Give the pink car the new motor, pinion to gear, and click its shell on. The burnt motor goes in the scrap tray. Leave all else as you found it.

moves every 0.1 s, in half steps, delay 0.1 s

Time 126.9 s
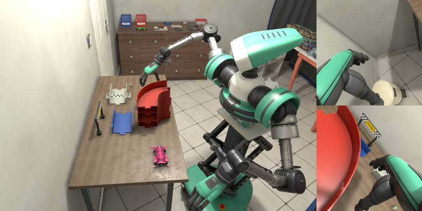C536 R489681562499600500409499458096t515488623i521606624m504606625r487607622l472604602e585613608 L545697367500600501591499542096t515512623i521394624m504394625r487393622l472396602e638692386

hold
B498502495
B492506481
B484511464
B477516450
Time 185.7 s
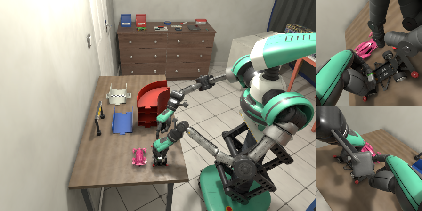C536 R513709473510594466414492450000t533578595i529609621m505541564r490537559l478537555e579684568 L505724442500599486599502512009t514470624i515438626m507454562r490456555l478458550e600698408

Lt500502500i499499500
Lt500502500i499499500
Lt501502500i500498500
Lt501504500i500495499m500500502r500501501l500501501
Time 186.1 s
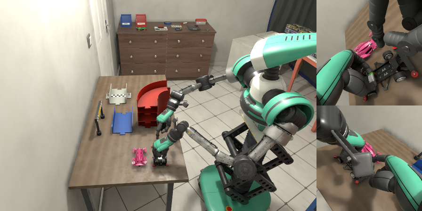C536 R513709473510594466414492450000t533578595i529609621m505541564r490537559l478537555e579684568 L505724442499599486599502511012t514473624i515435626m507454562r490456555l478458550e600698408

Lt501504500i500496499m500502504r500504503l501503503
Lt501504500m500502507r500501505l500502504
Lt501500500i500499500m499502507r500503505l501502506
L500498500t500498500m499500507r500501506
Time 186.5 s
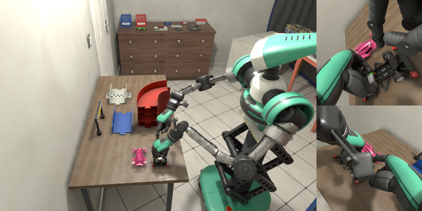C536 R513709473510594466414492450000t533578595i529609621m505541564r490537559l478537555e579684568 L505724442499599486599502511018t515477624i515431625m507456566r490459558l478460553e600698408

L500486500i500501500m500500502l501500504
L502472499m500500502r500499503l500500502
L502464499m500500502r500500502l500500502
L500466500r500500502
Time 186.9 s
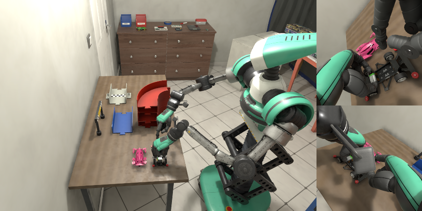C536 R513709473510594466414492450000t533578595i529609621m505541564r490537559l478537555e579684568 L505720442499599486599502511015t515475624i515431625m506457572r490460565l478461558e599697407

L501480502
L501494502m500499501
hold
hold
L489500497503500501500t500506500i500494500
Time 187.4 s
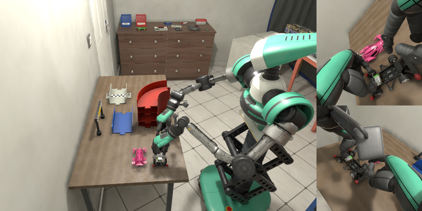C536 R513709473510594466414492450000t533578595i529609621m505541564r490537559l478537555e579684568 L505717442499599486599502512016t515475624i515432625m506456574r490460566l478461559e598696408

L476498493506502499500t500512500i500488500
L464498493509502500500t500516500i500484500
L457496492510502501500t500518500i500483500
L453498489512502500500t500516500i500484500
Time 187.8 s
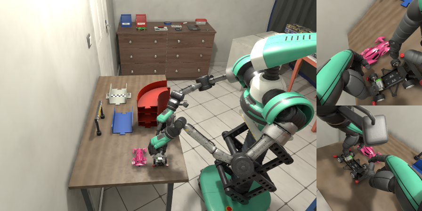C536 R513709473510594466414492450000t533578595i529609621m505541564r490537559l478537555e579684568 L500717441500600490599501511032t515485625i515420625m506456574r490460566l478461559e596695409

L449496487514502501500t500511500i500490500
L450496489513502502500
L455498488510502501500
L460498490510502501500
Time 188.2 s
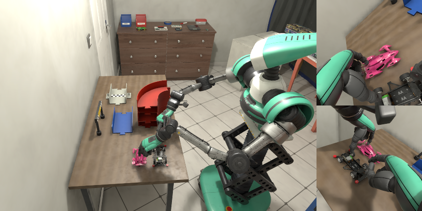C536 R513709473510594466414492450000t533578595i529609621m505541564r490537559l478537555e579684568 L490717440500600499600500509055t515501625i515405625m506456574r490460566l478461559e590691411

L467498493510502501500
L473496492507502501500
L477496495505502502500
L479498496
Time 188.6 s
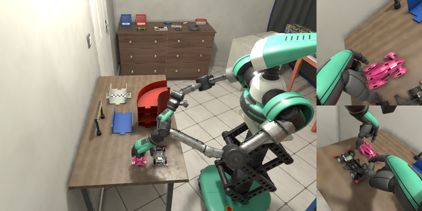C536 R513709473510594466414492450000t533578595i529609621m505541564r490537559l478537555e579684568 L481716438500600506600499507056t515502625i515405625m506456574r490460566l478461559e585686414

L485500497503500501500
L492498498503500501500
hold
hold
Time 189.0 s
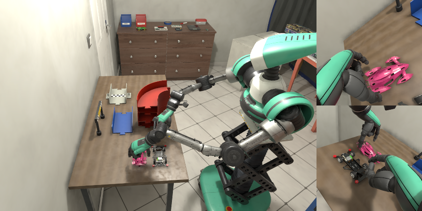C536 R513709473510594466414492450000t533578595i529609621m505541564r490537559l478537555e579684568 L479716438500600509600500507056t515502625i515405625m506456574r490460566l478461559e584684415

L500520504501500497500
L500538509501502497500
L500540509
L500532504
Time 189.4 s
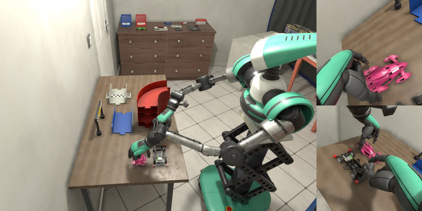C536 R513709473510594466414492450000t533578595i529609621m505541564r490537559l478537555e579684568 L479720438501600509600498506056t515502625i515405625m506456574r490460566l478461559e584685416

L501524502
L502518499
L502510499
L500504500
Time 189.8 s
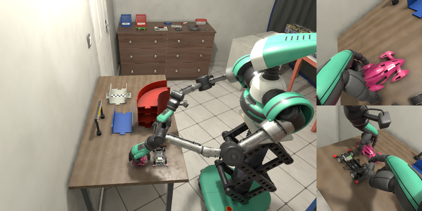C536 R513709473510594466414492450000t533578595i529609621m505541564r490537559l478537555e579684568 L479727439501600509600498506056t515502625i515405625m506456574r490460566l478461559e585686417

hold
Lt500498500i500503500
Lt500493500i500508500
Lt500489500i500512500
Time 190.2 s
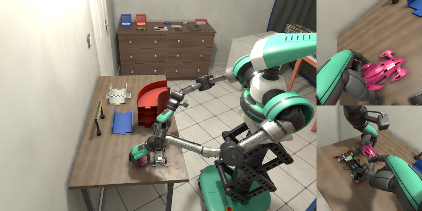C536 R513709473510594466414492450000t533578595i529609621m505541564r490537559l478537555e579684568 L479727439501600509600499506054t515501625i515407625m506456574r490460566l478461559e585686417

Lt500490500i500512500
Lt500501500i500501500
Lt500497500i500505500m500500499r500500499l500500499
L502498499t501493500i501507500m500500497r500500497l501500497
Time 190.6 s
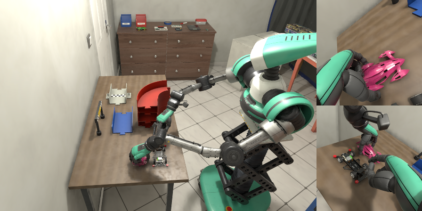C536 R513709473510594466414492450000t533578595i529609621m505541564r490537559l478537555e579684568 L479727439501600509600499506047t515497625i515413625m506456574r490460566l478461559e585686417

L502492499
L500482500t500490500i500509500m500500497r500500497l501499497
L500468500i500510500m500500497r500500497l501499497
L500462500t500490500m500500497r500500497
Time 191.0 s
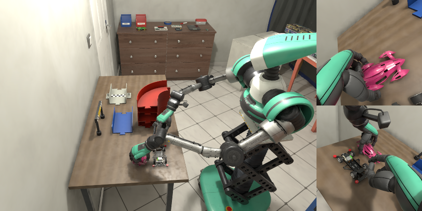C536 R513709473510594466414492450000t533578595i529609621m505541564r490537559l478537555e579684568 L479725439501600509600499506044t515495624i515414625m506456571r490460563l479461556e585686417

L500472500m500500497r500500497l500500498
hold
Lm500500497r500499497l500500498
hold
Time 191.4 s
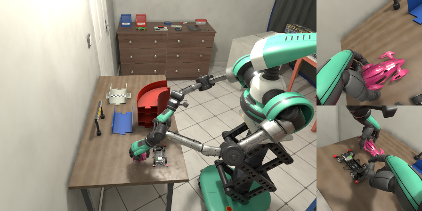C536 R513709473510594466414492450000t533578595i529609621m505541564r490537559l478537555e579684568 L479720439501600509600499506042t515493624i515416625m506456567r490460559l479460554e584685416

L503498501m500500497l500499498
L505486502m500499497r499499499
L514478501
L540480505503500501500e524522473
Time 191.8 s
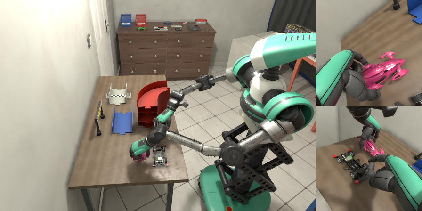C536 R513709473510594466414492450000t533578595i529609621m505541564r490537559l478537555e579684568 L479719439501600509600499506042t515493624i515416625m506456564r490459557l479459552e584685416

L565490510r500499499l500499499
L582498512503500501500
L588500511503500501500
L578504509
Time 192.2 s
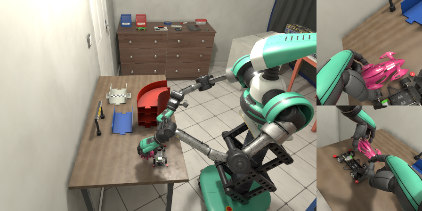C536 R513709473510594466414492450000t533578595i529609621m505541564r490537559l478537555e579684568 L494716441499599511600500506042t515493624i515416625m506455563r490458556l478458551e596695407

L562508509502500499500
L538518506
L517524502
L505518502
